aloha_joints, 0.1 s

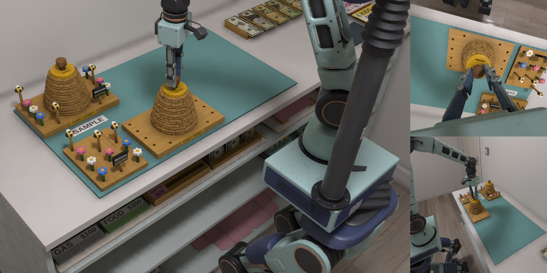R joints -29 17 -12 105 4 58 168, 456 152 189, 0 0 -100, -47 88 0, 28. Torso joints 313. Base. Camera -430 917 1021, 52 -53 -67, -68 -73 5
[-0.510, 0.297, -0.202, 1.830, 0.073, 1.020, 2.930, 0.21, 0.313, 0.000, 0.000, 0.000]

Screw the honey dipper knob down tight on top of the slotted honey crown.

[-0.507, 0.297, -0.202, 1.830, 0.072, 1.020, 2.919, 0.29, 0.313, 0.000, 0.000, 0.000]
